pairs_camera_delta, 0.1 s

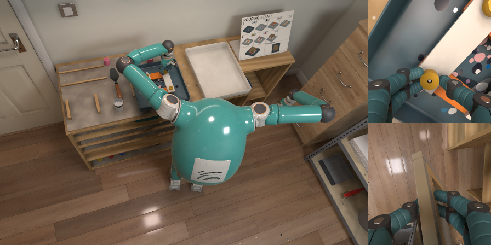R 644 -66 1813, -13 45 89, -23 -88 41, 8, tips 0 -13 144, 12 13 145, -12 11 146. L -124 -337 1745, -13 45 88, -58 68 -44, 21, tips 0 21 145, 12 -17 146, -12 -17 146. Base. Camera 1476, 13 -45 -88

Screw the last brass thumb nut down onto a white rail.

R: position x=+0 y=+0 z=+0 rotation rx=+0.1 ry=+0.1 rz=+0.0 grip=-8 thumb thumb_x=+0 thumb_y=+19 thumb_z=-9 index index_x=+0 index_y=-17 index_z=-7 middle middle_x=+0 middle_y=-13 middle_z=-6 | L: position x=+1 y=+0 z=+0 rotation rx=+0.5 ry=-1.8 rz=-3.5 grip=+4 thumb thumb_x=+0 thumb_y=+2 thumb_z=+0 index index_x=+0 index_y=-2 index_z=+0 middle middle_x=+0 middle_y=-2 middle_z=+0 | base forward=+0 left=+0 turn_left=+0.0
